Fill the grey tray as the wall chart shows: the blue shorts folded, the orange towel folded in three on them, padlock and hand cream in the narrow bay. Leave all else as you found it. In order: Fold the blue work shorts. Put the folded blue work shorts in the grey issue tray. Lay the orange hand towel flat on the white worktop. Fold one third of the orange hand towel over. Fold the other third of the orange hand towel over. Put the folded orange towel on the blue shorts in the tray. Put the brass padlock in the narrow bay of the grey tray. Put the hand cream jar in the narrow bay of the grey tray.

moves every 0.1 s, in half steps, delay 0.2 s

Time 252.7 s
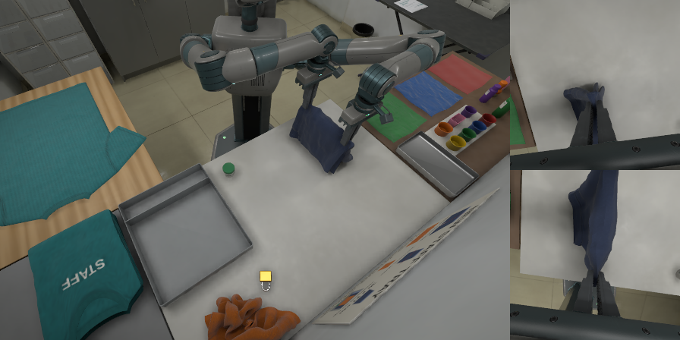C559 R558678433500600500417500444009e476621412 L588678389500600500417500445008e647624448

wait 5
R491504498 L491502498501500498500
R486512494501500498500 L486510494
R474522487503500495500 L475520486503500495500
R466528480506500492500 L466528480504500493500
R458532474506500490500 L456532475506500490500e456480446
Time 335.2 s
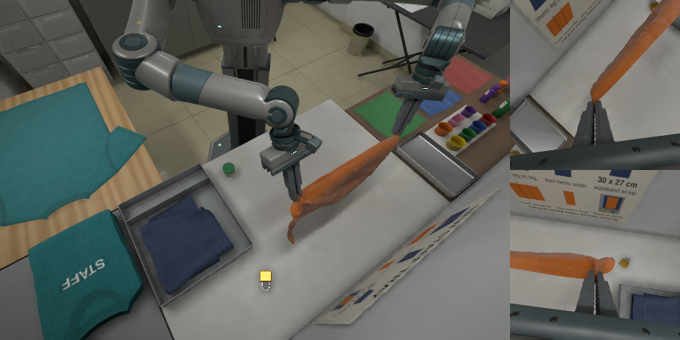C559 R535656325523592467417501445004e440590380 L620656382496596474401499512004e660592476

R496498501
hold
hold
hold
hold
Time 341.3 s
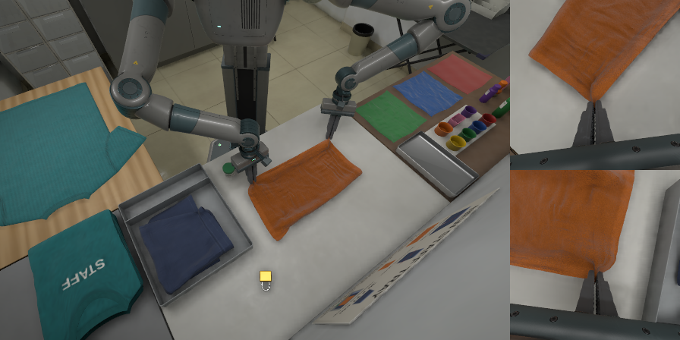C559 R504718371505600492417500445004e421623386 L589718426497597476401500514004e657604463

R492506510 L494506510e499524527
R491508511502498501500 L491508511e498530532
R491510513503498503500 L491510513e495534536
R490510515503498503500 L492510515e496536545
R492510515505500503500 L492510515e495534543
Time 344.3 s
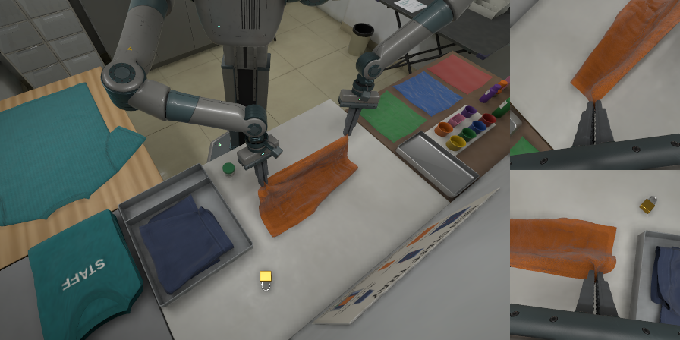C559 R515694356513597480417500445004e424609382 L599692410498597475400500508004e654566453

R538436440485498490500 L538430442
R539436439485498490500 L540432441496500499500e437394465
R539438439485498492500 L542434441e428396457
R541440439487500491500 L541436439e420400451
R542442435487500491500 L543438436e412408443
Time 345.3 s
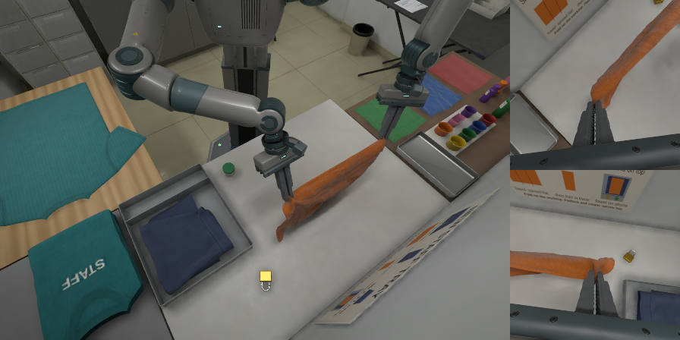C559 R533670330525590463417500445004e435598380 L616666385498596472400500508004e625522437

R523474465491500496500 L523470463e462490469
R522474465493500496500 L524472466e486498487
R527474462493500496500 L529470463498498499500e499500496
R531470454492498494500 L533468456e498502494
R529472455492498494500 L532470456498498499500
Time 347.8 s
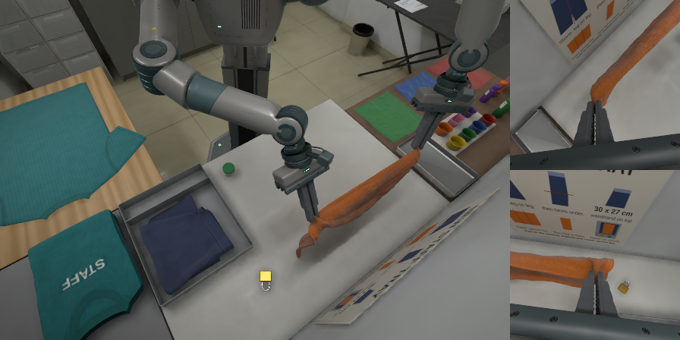C559 R546658310530583453416500445004e449595381 L629653365498595469400500507004e611515427

hold
hold
hold
hold
hold
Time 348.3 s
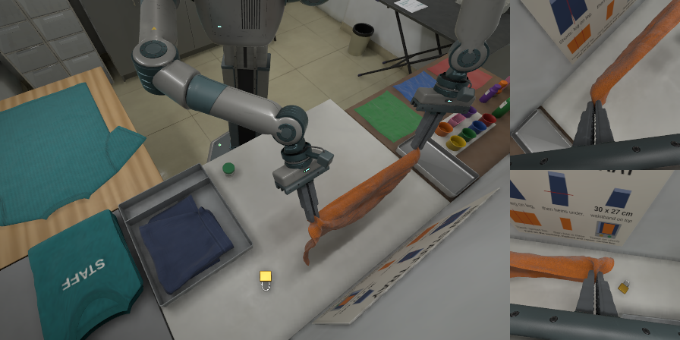C559 R546658310530583453416500445004e449595381 L629653365498595469400500507004e611515427

hold
hold
hold
hold
hold
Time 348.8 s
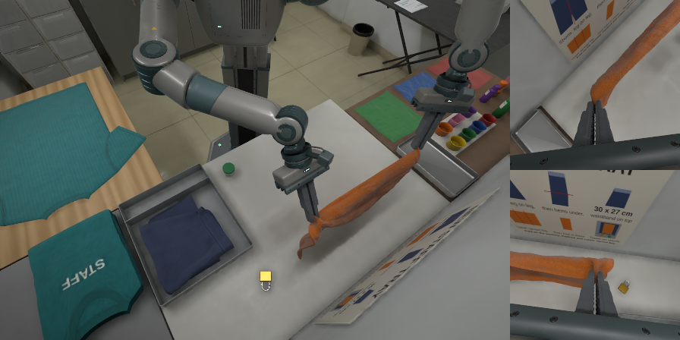C559 R546658310530583453416500445004e449595381 L629653365498595469400500507004e611515427

hold
hold
hold
hold
hold
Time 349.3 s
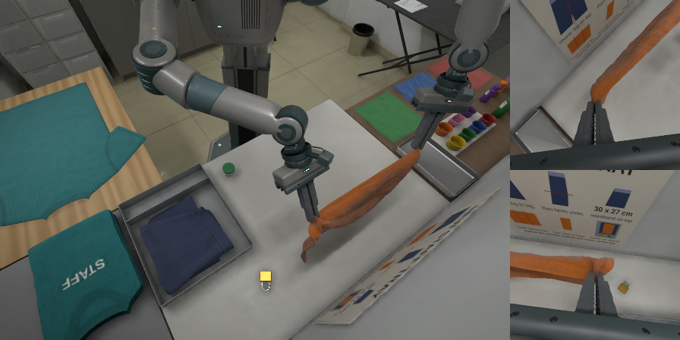C559 R546658310530583453416500445004e449595381 L629653365498595469400500507004e611515427

hold
hold
hold
hold
hold
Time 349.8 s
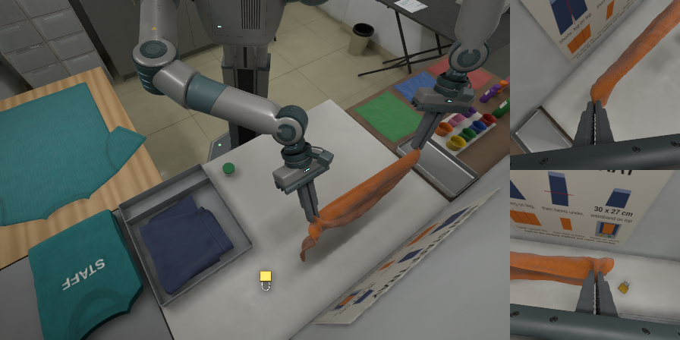C559 R546658310530583453416500445004e449595381 L629653365498595469400500507004e611515427

hold
hold
hold
hold
hold
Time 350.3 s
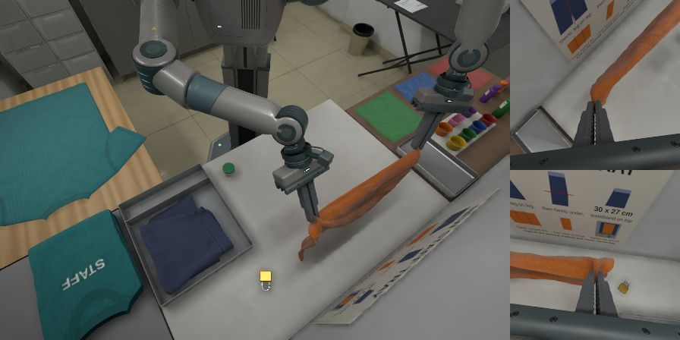C559 R546658310530583453416500445004e449595381 L629653365498595469400500507004e611515427

hold
hold
hold
hold
hold
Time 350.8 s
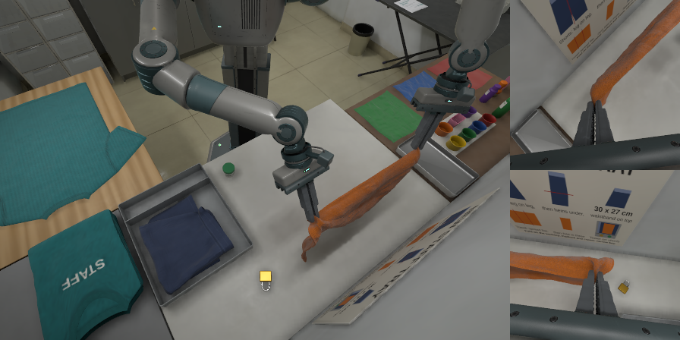C559 R546658310530583453416500445004e449595381 L629653365498595469400500507004e611515427

hold
hold
hold
hold
hold
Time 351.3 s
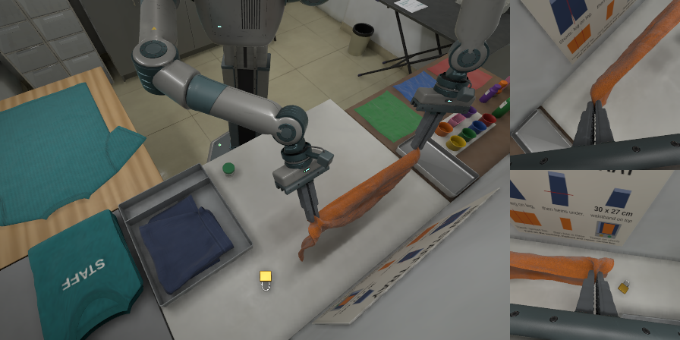C559 R546658310530583453416500445004e449595381 L629653365498595469400500507004e611515427

hold
hold
hold
hold
hold
hold
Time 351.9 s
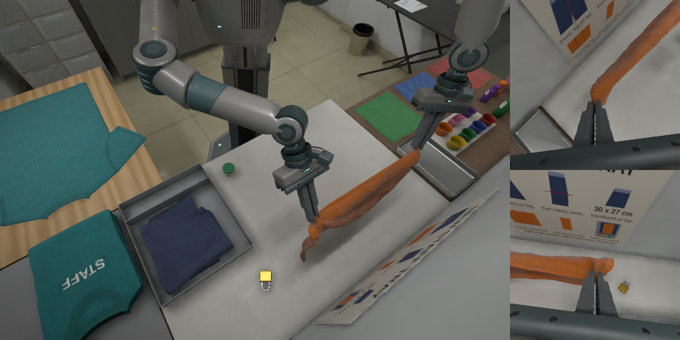C559 R546658310530583453416500445004e449595381 L629653365498595469400500507004e611515427

hold
hold
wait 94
R492498508 L494498508
R471498539 L474500540
R448500576e423506492 L448502576
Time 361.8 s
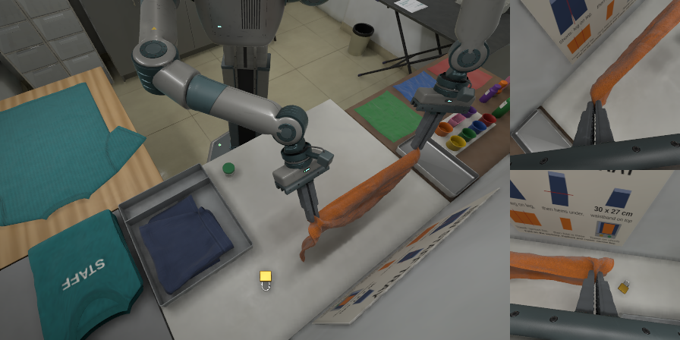C559 R546658310530583453416500445004e449595381 L629653365498595469400500507004e611515427

R431502604e398504493 L429504604
R432502601500498500500 L432502601
R472504541 L474504540e501500504
R522506467 L524506466e490520457
R559508413 L561508411
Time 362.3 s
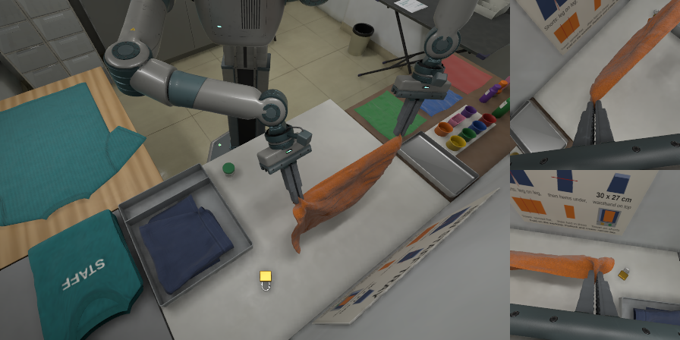C559 R535659325531582452416499445004e434595380 L619654380498595469400501507004e613512435

R563516406 L565518403
R519554472507500504500 L521558469
R464598551515500510500 L466604551499500498500
R421632613521500515500 L424644616499500498500e641622538
R408648633526500518500 L409660637502500499500e666664554
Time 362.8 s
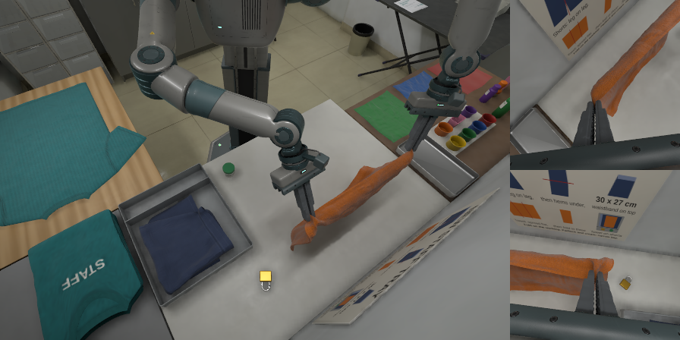C559 R543665313529585456417500445004e447597381 L627660368498596471400500508004e612517425

R410658632528500519500 L411670636e662700555
R416662627528498519500 L418670626506500500500e635720548
R422638617526498518500 L425642614e599700543
R424604610523498516500 L430604606e571666547
R428574607523500515500 L429574604502500499500e553648556
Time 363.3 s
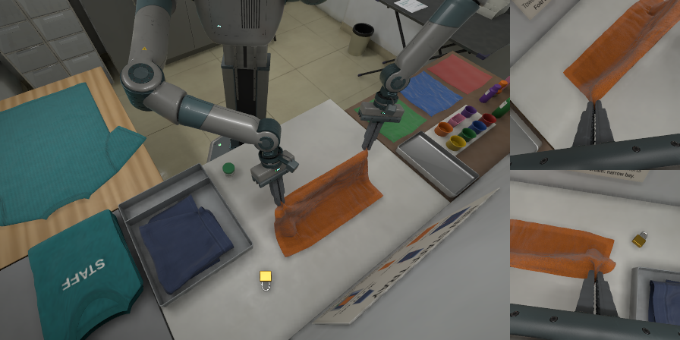C559 R526696339518594471417500445004e435610382 L610694394498596472400500508004e642550435

R432558599520500513500 L433560597e546642570
R443548586518500512500 L445550586e534624563
R453540571515500510500 L464536564e514576527
R459536563515500510500 L479520539e501530498
R460534557513500509500 L488508518502500501500e496506486
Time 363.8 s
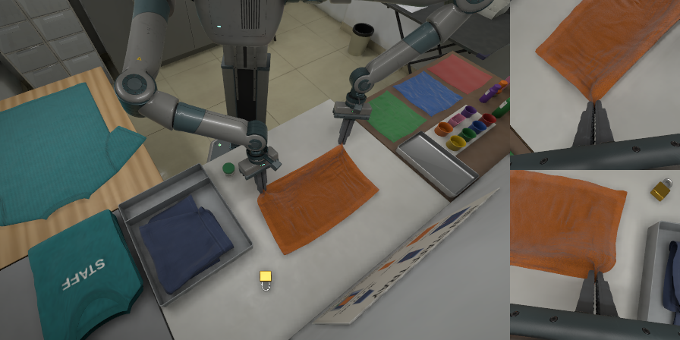C559 R513711358510598485416500445004e427618384 L597710414499596474400501508004e655583447

R470524541510498506500 Le497498490
hold
L499498504
R497498503501500502500
hold
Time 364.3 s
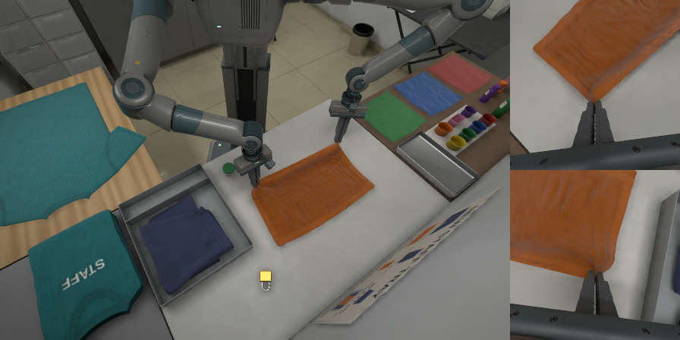C559 R507716367505600492417500445004e424622385 L595712417498597474400500508004e655587448

hold
hold
hold
B493495500
B483487500
B474480499
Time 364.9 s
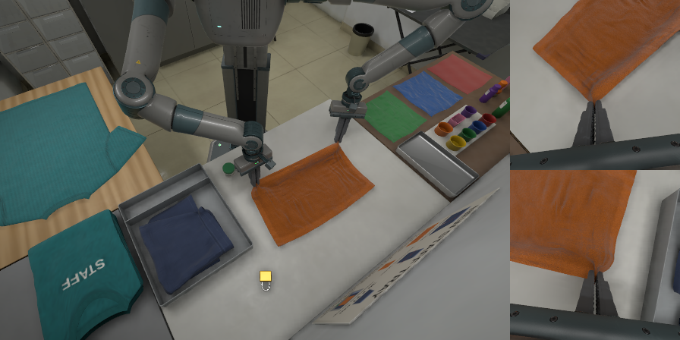C559 R507716367505600492416500445004e424622385 L595712417498597475400500508004e655587448

B475481499
B485488499
hold
hold
hold
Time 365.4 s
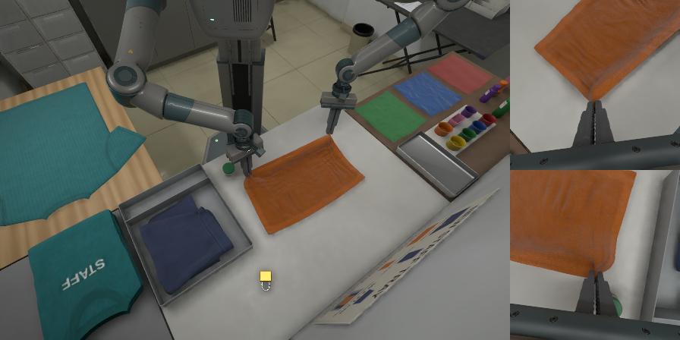C559 R499715379505599491416500445004e417622395 L587710429498596474400500508004e648587458

hold
hold
hold
hold
hold
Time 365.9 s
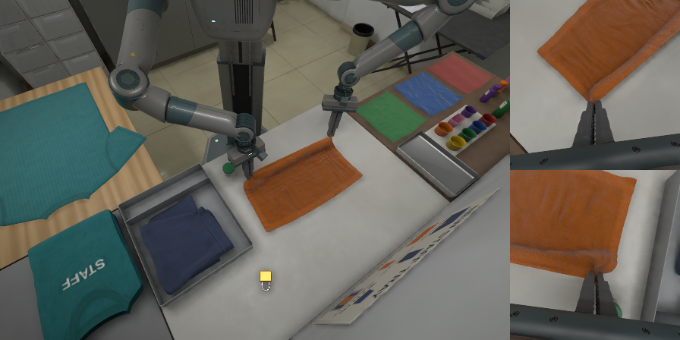C559 R501716376505600493416500445004e418622395 L589712426497597475400499508004e649587457

hold
hold
hold
hold
R497498503
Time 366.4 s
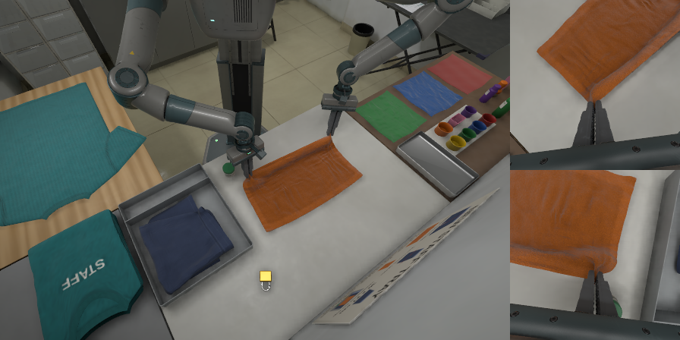C559 R501716377505600493416500445004e418622395 L588712426498597475400500508004e648587457

R499506502e504510501 L499506502e498506494
R500522500e504524501 L500522500e498522494
R499540502e504540501 L501540502e498538492
R498548501e504550499 L499548502e498548494
R499544502e502548499 L498544501e499546498
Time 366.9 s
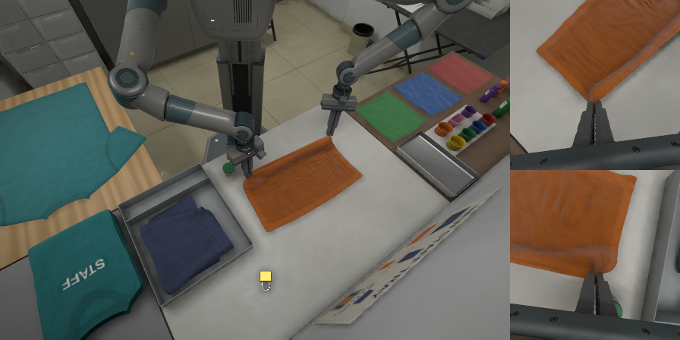C559 R500717377505600492416500445004e418623395 L588713426498597475400500508004e648588457

R498530501e502536499 L498530501
Re502518499 L499512502
hold
L499498504
hold
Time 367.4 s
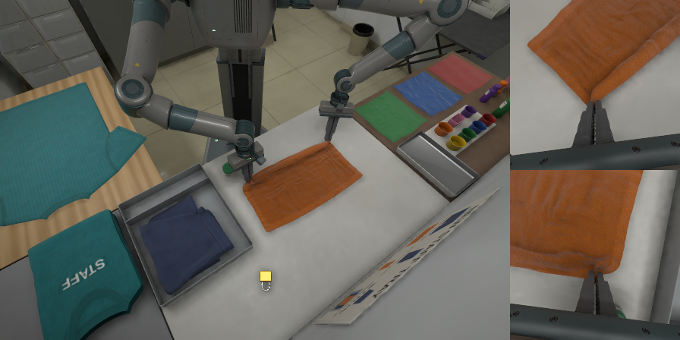C559 R501726377505600492416500445004e418631395 L588721426498597475400500508004e648596457

hold
B499498501
B495490507
B489480514
B486475518
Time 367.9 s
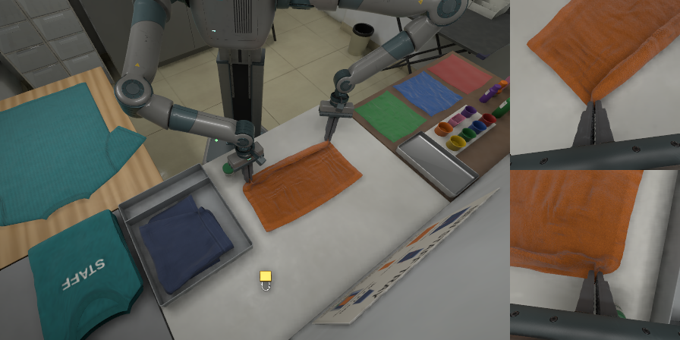C559 R501726377505600493416500445004e417631395 L588721427498597475400500508004e648596458

R491494506 B488480514
hold
hold
hold
hold
